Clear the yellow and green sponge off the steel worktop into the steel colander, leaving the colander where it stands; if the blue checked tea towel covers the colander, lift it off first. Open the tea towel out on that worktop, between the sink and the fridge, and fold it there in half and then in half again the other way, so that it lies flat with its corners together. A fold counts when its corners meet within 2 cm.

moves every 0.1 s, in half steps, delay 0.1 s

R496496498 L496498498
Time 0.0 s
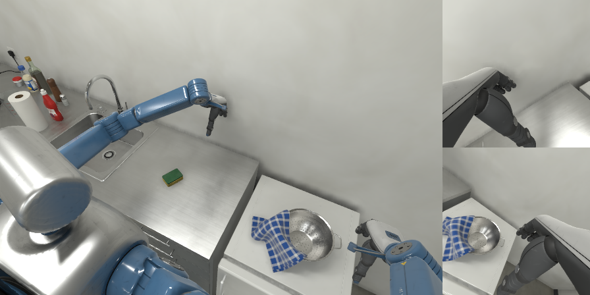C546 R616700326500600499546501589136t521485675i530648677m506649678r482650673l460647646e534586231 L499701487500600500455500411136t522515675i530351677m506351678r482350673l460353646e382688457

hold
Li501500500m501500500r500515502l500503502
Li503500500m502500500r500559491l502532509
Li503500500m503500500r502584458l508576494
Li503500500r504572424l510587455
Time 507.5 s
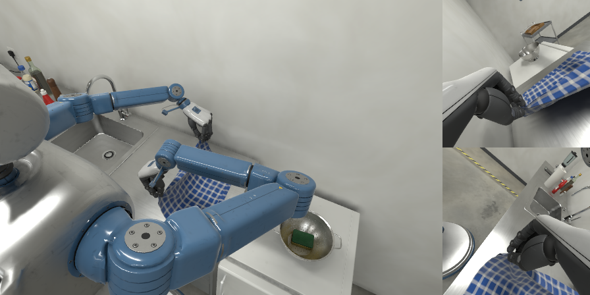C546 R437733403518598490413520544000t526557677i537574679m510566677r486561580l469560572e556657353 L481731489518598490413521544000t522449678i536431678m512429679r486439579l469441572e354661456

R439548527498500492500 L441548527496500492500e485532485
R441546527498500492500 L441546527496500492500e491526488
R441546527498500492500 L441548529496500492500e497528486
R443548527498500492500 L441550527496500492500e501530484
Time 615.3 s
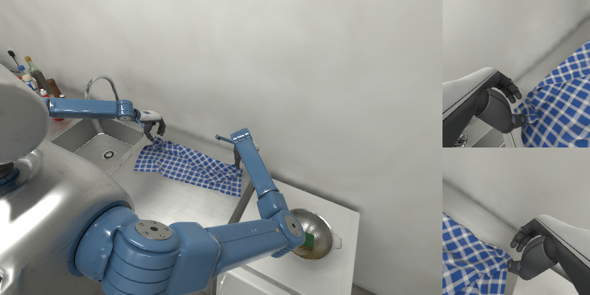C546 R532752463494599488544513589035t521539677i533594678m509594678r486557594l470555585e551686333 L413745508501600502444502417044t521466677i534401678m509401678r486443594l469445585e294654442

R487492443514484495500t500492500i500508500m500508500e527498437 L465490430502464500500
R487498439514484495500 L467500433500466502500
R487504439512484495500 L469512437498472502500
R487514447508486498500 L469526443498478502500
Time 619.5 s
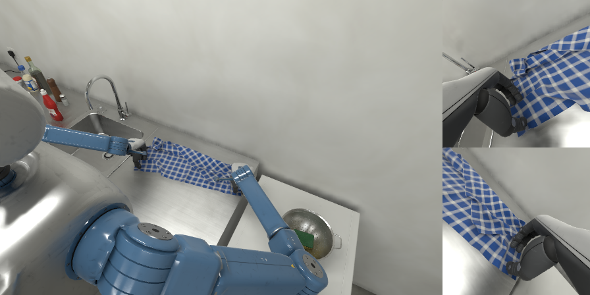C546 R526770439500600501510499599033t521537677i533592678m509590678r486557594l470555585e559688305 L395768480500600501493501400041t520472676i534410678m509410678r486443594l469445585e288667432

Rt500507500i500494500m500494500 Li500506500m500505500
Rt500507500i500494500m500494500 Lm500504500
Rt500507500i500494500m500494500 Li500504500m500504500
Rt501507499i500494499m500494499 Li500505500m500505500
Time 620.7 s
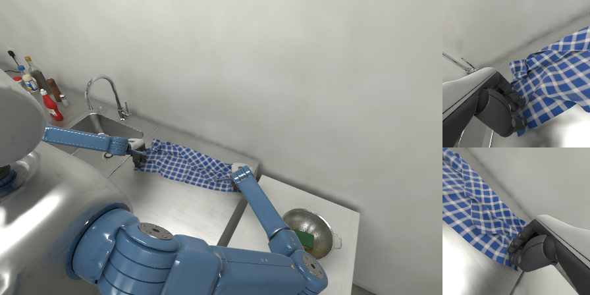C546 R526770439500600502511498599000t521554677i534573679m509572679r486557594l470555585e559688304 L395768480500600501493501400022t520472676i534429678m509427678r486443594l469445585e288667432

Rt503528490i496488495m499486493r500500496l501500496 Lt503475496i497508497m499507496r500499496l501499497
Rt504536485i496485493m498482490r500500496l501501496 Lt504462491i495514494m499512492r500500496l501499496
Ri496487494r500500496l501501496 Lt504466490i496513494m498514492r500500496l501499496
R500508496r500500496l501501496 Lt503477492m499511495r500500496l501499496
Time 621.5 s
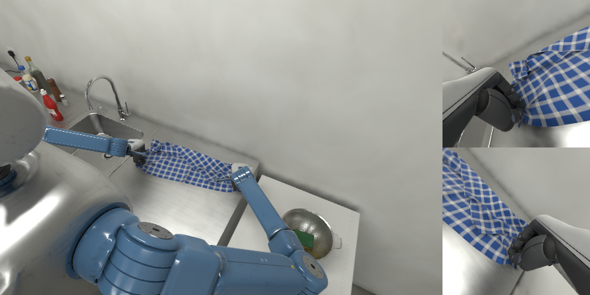C546 R526770439500600502510498599000t522558677i533569677m509572679r486557586l470557577e559688304 L395769480500600503493503400000t521448673i532438675m506441672r486443586l470443578e288668432

R500508492r499501496l500501497 Lt503477492r499499496l500499497
Ll500499497
R500508492r499502498l500501498 L498506500r500498498
Rr500502498l500501499 Lr500498498
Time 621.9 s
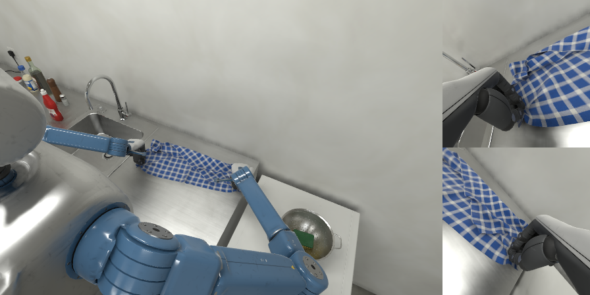C546 R526770438500600502510498599000t522558676i533569677m509572679r486559581l469559573e559688304 L395769481500600503493503400000t522448673i533437675m509439673r486441581l469441573e288668432

R500508492
Rr500502499 Lr499498499
R500508492 L498506500
hold
R500508492
hold
R500508492 L498506500
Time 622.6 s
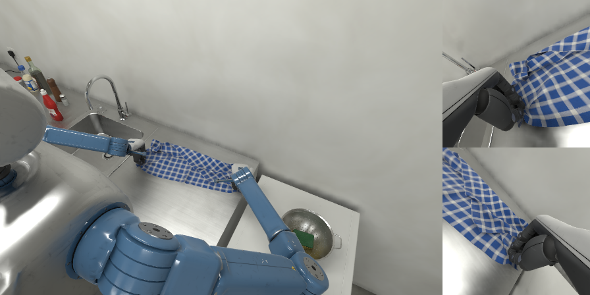C546 R526770438501600502510498599000t522558676i533569677m509572679r486561580l469559572e559688303 L395769481500600503493503400000t522448673i533437675m509439673r485439580l469441573e288668432

hold
hold
hold
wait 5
R500494494 L498490498
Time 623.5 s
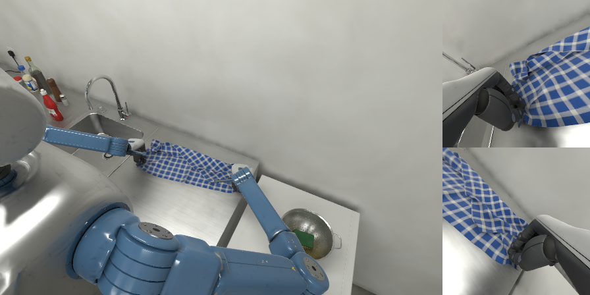C546 R526770438500600502510498599000t522558676i533569677m509572679r486561580l469559572e559688303 L395769481500600503493503400000t522448673i533437675m509439673r485439580l469441573e288668432

R500478494 L498474498
R500462496 L498460500
R498454496 L500452498
R498454496 L502452500t502478492
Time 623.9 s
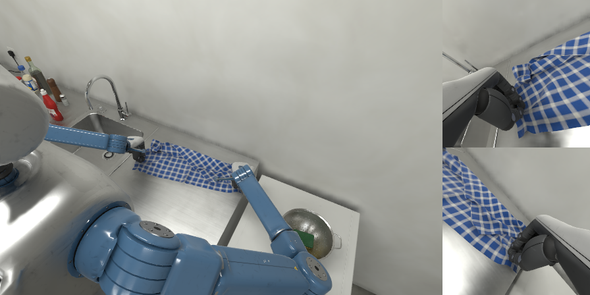C546 R526765437500600502511498599000t522558677i533569677m509572679r486561580l469559572e560687302 L395763482500600503493503400000t522447673i533436676m509439673r485439580l469441573e287666432

R498454498 L504452502
R500452498498506500500 L508450510498506500500i496508496m498503497
R500448500498510500500 L513446517498514500500i497507496e499470514
R498444502498514500500 L515444521498518500500i497508495e503468516
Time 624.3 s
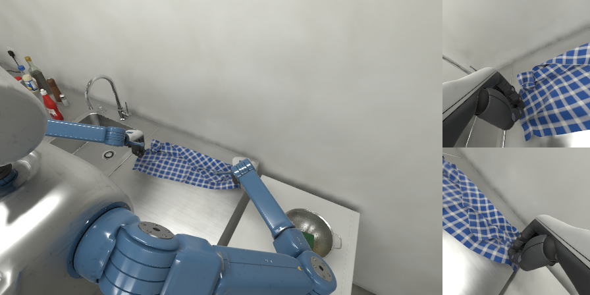C546 R526755437500600502513498599000t522558676i533569677m509572679r486561580l469559572e562684302 L396753483500600502490502401000t522446673i532434676m508438673r485439580l469441573e285662432

R498440502498518500500 L517444523498516500500t502483493i497508495m500503497r500499498l500499498e503472514
R498438502498518500500 L519444523498516500500t501491497i498504498m500500499r500499497l499499497e505476514
R496442502498518500500 L519446523500516500500t500499499i499501499m500496501r500499497e505478514
R498452502498514500500 L515454517500514500500t498506503i502494502m501490505r501504516l501505514
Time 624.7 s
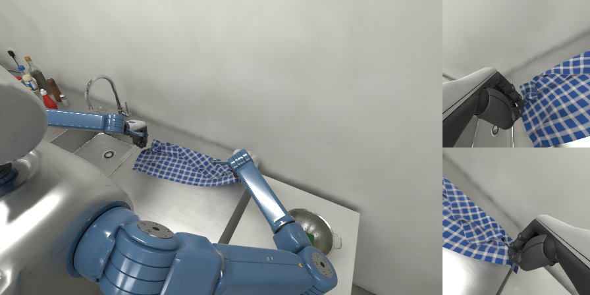C546 R526743438500600501526499597000t522558676i533569677m509572679r486561580l469559572e563682304 L400741488500600501477501403000t522444673i532431676m508435673r486438578l468440570e285655435

R498462502498510500500 L513464513500512498500t498505503i502494502
R500478498498506500500 L506480508m501493504
L502492500t500499501l501500503
L500496496500500500500t500497501r499500500
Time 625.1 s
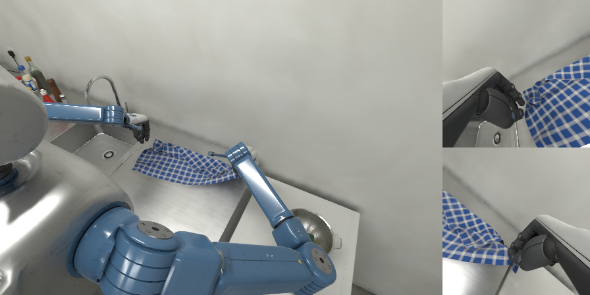C546 R526737438500600500532500595000t522558676i533569677m509572679r486561580l469559572e563681307 L402735491500600501471501404002t521449676i534426678m509426678r487443594l469445585e284652436

R500498498 Li500501500
L500498498t500496500
Lt500495500i499501500m500501500
Lt501495500
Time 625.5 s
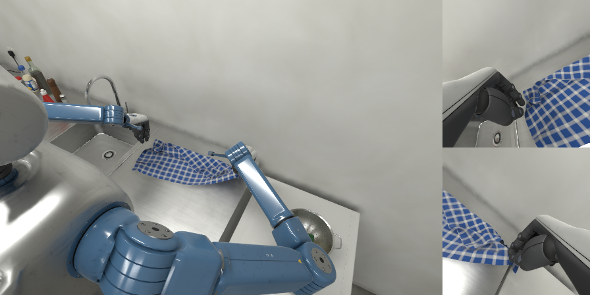C546 R526736439500600500532500595000t522558676i533569677m509572679r486561580l469559572e563681307 L402735491500600501471501404000t521446676i535426678m509426678r486443594l470445584e284652436

Lt501495500
Lt501489496i498506497m500506497r500500498l501499499
Lt502480492i497511495m499510494r500500496l501499496
Lt502480492m499510495r500500496
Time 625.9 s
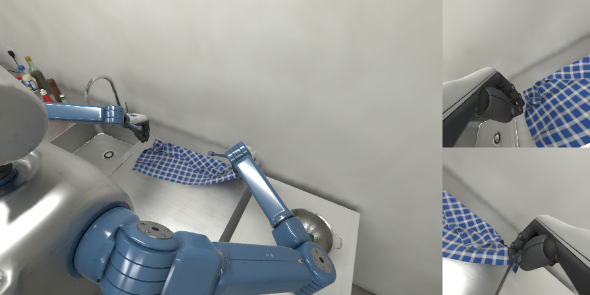C546 R526737439500600500532500595000t522558676i533569677m509572679r486561580l469559572e563681307 L402735491500600501471501404000t521440676i533428678m509427678r486443593l470444584e284652436

L500498496t502482493r500500497
L496506492500496500500t501497497i500496500m500496499r500500499l501500500
L493514486500494500500t500523502i505471504m501474502r500500503l501500502
L491518482500492500500t500537502i503466502m500465503l500500503
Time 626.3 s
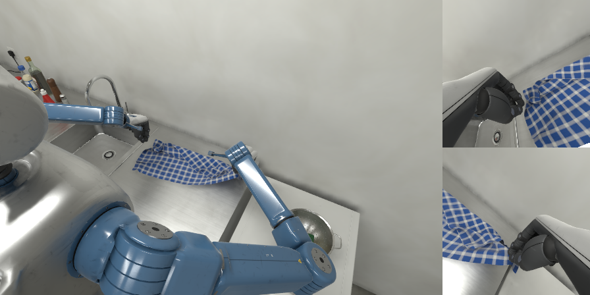C546 R526737439500600500532500595000t522558676i533569677m509572679r486561580l469559572e563681307 L402737490500600501473501404000t521442675i534421678m508422677r486443590l470444581e284653436

L491520482502492500500t500538502i501470500m500464501r500500503
L491520482502492500500t500525500i497483498m500479499r500500502l500501502
L491520482500492500500t500511499i498489498
L491518482500492500500t500504500i499494500
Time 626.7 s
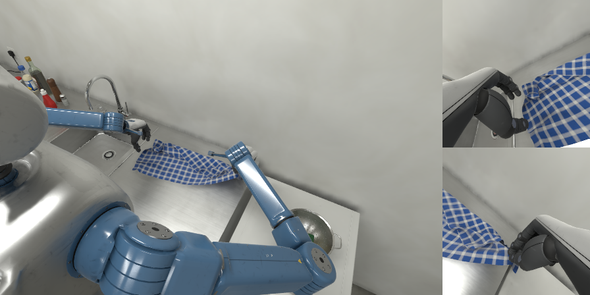C546 R526737439500600500532500595000t522558676i533569677m509572679r486561580l469559572e563681307 L400741487500600502478502402070t521480677i534390679m509387678r486443593l470445584e284655435

L491518482500492500500i500498500
L491520482500492500500
L491520482500492500500m500501500
L491518484502492500500
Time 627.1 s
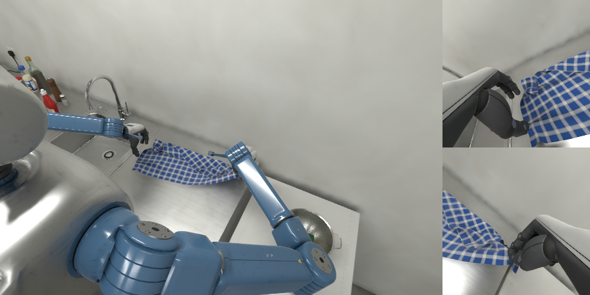C546 R526737439500600500532500595000t522558676i533569677m509572679r486561580l469559572e563681307 L398746484501600502485502401075t521482677i534386678m509385678r486443594l470445584e284658433

L493516484500494502500
L495516486
L496514490
L496516490
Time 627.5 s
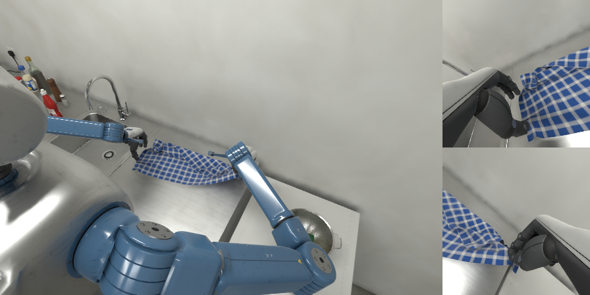C546 R526737439500600500532500595000t522558676i533569677m509572679r486561580l469559572e563681307 L397750482500600502488502401074t521482677i534386678m509386678r486443594l470445584e284660433

L496514490
L496514490
L496512490
L496514490e504502502
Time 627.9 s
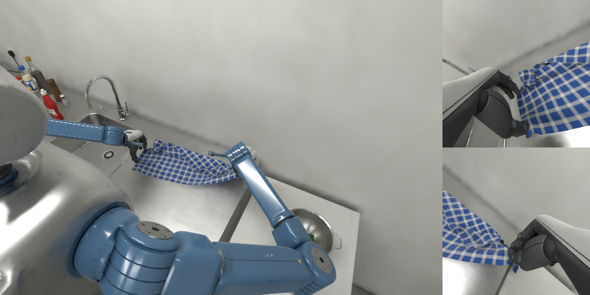C546 R526737439500600500532500595000t522558676i533569677m509572679r486561580l469559572e563681307 L396753480500600502488502401074t521482677i534386678m509386678r486443594l470445584e284661432

L496512490
L498506494
hold
hold
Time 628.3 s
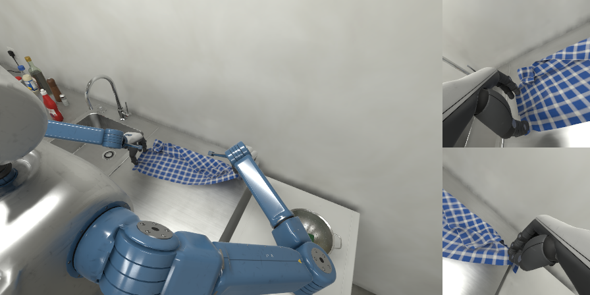C546 R526737439500600500532500595000t522558676i533569677m509572679r486561580l469559572e563681307 L395756479500600502488502401074t521482677i534386678m509386678r486443594l470445584e284661432

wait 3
L502510504502506500500
L502522510502514500500
L503530512502518498500
L503530512502518498500
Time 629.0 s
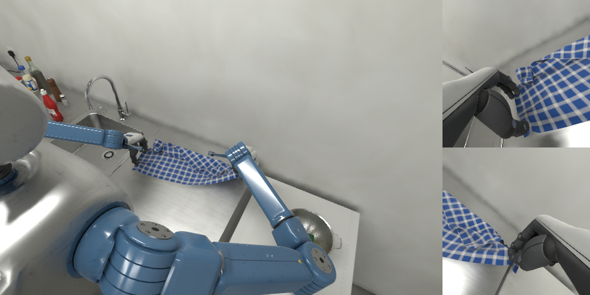C546 R526737439500600500532500595000t522558676i533569677m509572679r486561580l469559572e563681307 L395758480500600502483502401074t521482677i534386678m509386678r486443594l470445584e284662432

L502528508502512498500
L502524502
L500522498500500500500
L500520498500500500500
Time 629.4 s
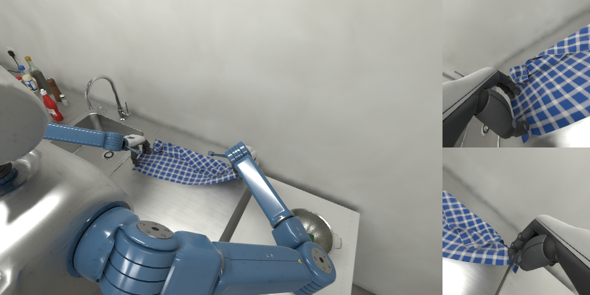C546 R526737439500600500532500595000t522558676i533569677m509572679r486561580l469559572e563681307 L396765483501600503474503403074t521482677i534386678m509386678r486443594l470445584e284663431

L500520498
L500520498
L500516496t501499500
Lt501498500i500502500m500502500
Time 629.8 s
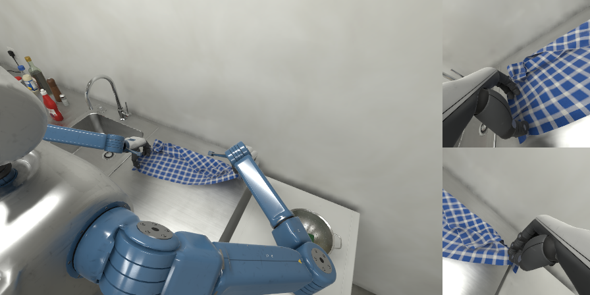C546 R526736438500600500532500595000t522558676i533569677m509572679r486561580l469559572e563681307 L396768483501600502474502403075t520482677i534386678m509386678r486443594l470445584e285665431

Lt502495500i500505500m500505500
Lm500505500
Li500506500m500505500
L496512494t502500501i500506500m500505500
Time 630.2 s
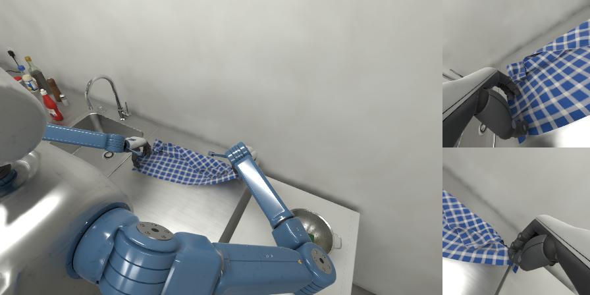C546 R526737438500600500532500595000t522558676i533569677m509572679r486561580l469559572e563681307 L397768483500600501474501403071t519482676i534389678m509390678r486443594l470445584e285665431

Li500506500m500505500
Li500506500m500505500
L498514496t502500500i500506500m500505500
Li500507500m500505500
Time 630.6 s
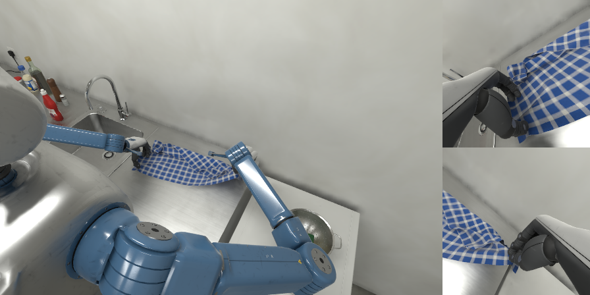C546 R526737438500600500532500595000t522558676i533569677m509572679r486561580l469559572e563681307 L396768483500600501474501403064t519481677i534396678m509397678r486443594l470445584e285665431

Li500507500m500505500
Li500507500m500505500
Li499507500m500505500
Li499507500m500505500
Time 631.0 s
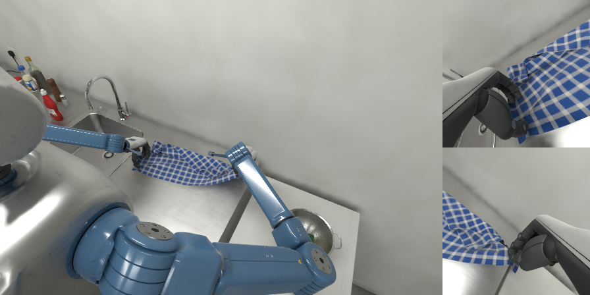C546 R526737438500600500532500595000t522558676i533569677m509572679r486561580l469559572e563681307 L397768483501600502474502403058t519482676i534403679m509402678r486443594l470445584e285665431

Li500507500m500505500
Li500507499m500505499
Li500507499m500505499
Li500506500m500505500
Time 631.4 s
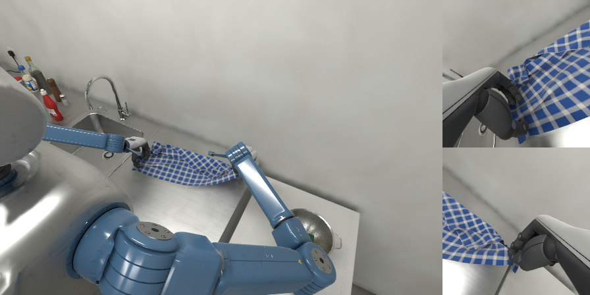C546 R526737438500600500532500595000t522558676i533569677m509572679r486561580l469559572e563681307 L397768483501600502474502403051t519482676i534411678m509408678r486443594l470445584e285665431

Li500505500
Li500505500m500504500
Li500506500m500505500
Li500505500m500505500
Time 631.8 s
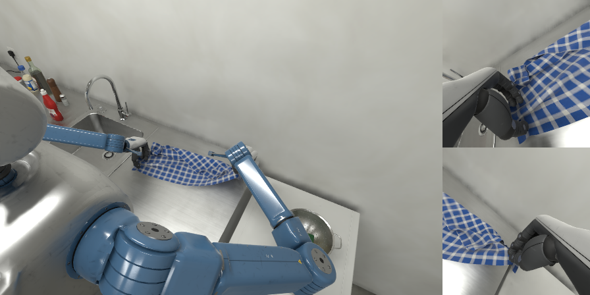C546 R526737438500600500532500595000t522558676i533569677m509572679r486561580l469559572e563681307 L396768483501600501474502403045t519482676i534418678m509414678r486443594l470445584e285665431

Li500505500m500504500
Li500506500m500505500
Lm500505500
Li500506500m500505500
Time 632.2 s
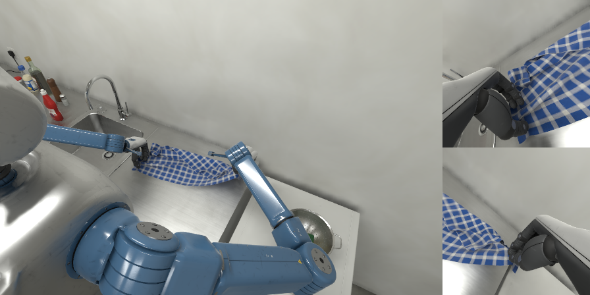C546 R526737438500600500532500595000t522558676i533569677m509572679r486561580l469559572e563681307 L396768483501600502474502403039t519482676i534424678m509420678r486443594l470445584e285665431

Li500505499m500505500
Lm500505500
Lm500505500
Lt502493500i500499500m500502500
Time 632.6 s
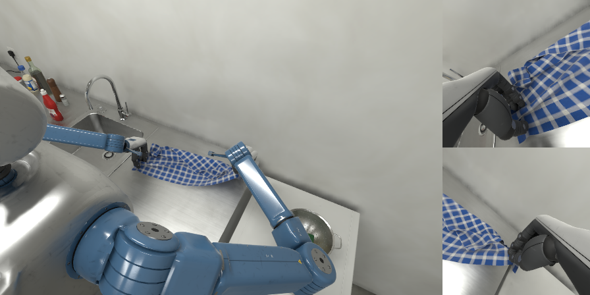C546 R526737438500600500532500595000t522558676i533569677m509572679r486561580l469559572e563681307 L396768483501600501474501403031t519481676i534431678m509426678r486443594l470445584e285665431

Lt503479498i498505498m500504497r500500498l500499499
Lt504466495i496511496m499509494r500500496l501499496
Lt505458491i495515494m499514492r500500496
Lt503468492m499512494r500500496l501499496
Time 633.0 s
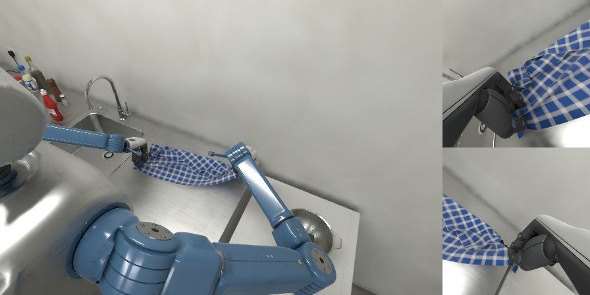C546 R526736438500600500532500595000t522558676i533569677m509572679r486561580l469559572e563681307 L396769482500600501474501403002t522459674i531437675m508434674r486443591l470444582e285665431

Lt502477494m499509497r500500496l501499496
L496508496t502476494r500500496
L496508494t502475493r500499496l500499497
Lt502475492r500499496l500499497
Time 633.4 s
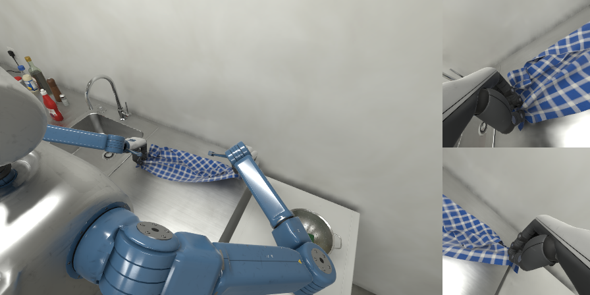C546 R526736438500600500532500595000t522558676i533569677m509572679r486561580l469559572e563681307 L396768482501600502474502403000t523455674i532436676m510437674r486443586l470443577e285665431

L496510494t502475492r500499496l500499497
Lr499499496l500499497
hold
L496510492t502475492r499498498l500499498
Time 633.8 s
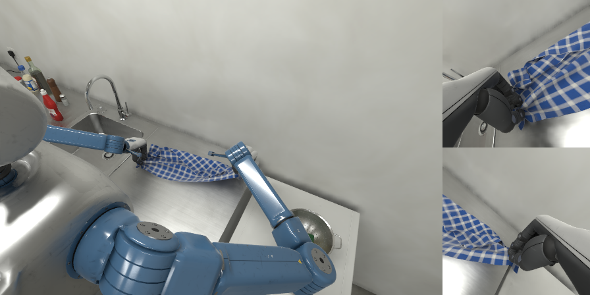C546 R526736438500600500532500595000t522558676i533569677m509572679r486561580l469559572e563681307 L396768482501600502474503403000t523454674i532435676m510437675r486442582l470442574e285665431

Le506502504
Lr500498499
L498510492r500498499
hold
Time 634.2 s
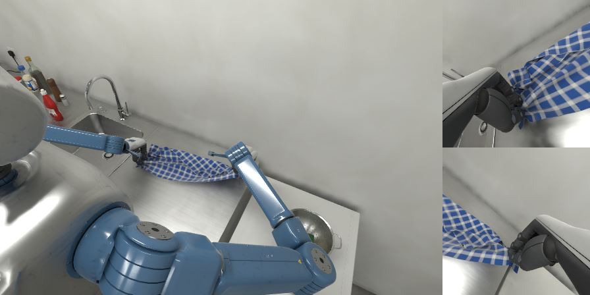C546 R526737438500600500532500595000t522558676i533569677m509572679r486561580l469559572e563681307 L396768482501600503474503403000t523453674i532435676m510436675r486440580l469441572e285664431

L496510490
hold
hold
hold
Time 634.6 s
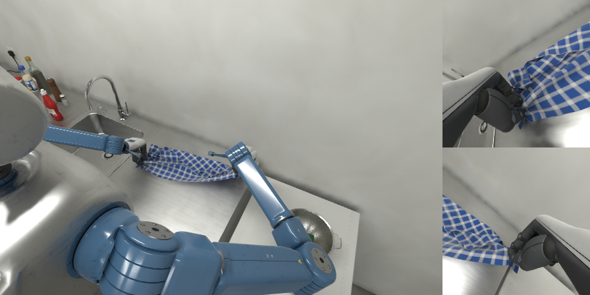C546 R526737438500600500532500595000t522558676i533569677m509572679r486561580l469559572e563681307 L396768482501600503474503403000t523453674i532435676m510436675r486439579l469441572e285664431

L498510490
hold
L496510490
hold
L496510490
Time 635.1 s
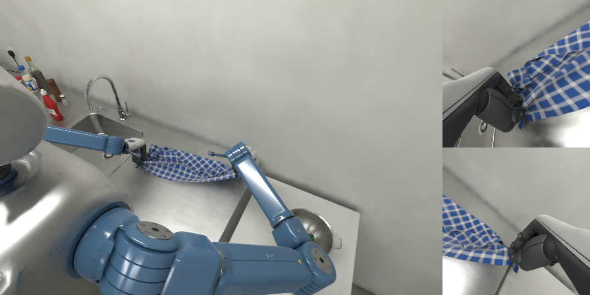C546 R526737438500600500532500595000t522558676i533569677m509572679r486561580l469559572e563681307 L396768481501600503474503403000t523453674i532435676m510436675r486439579l469441572e284664431

hold
hold
L496510492
hold
hold
L498510492
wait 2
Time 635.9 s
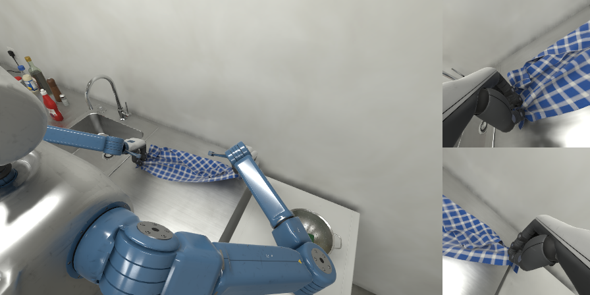C546 R526737438500600500532500595000t522558676i533569677m509572679r486561580l469559572e563681307 L396768481501600503474503403000t523453674i532435676m510436675r486439579l469441572e284664431

L496494492
L496476492
L500458498t502475491
L502448500
L504444504500502500500
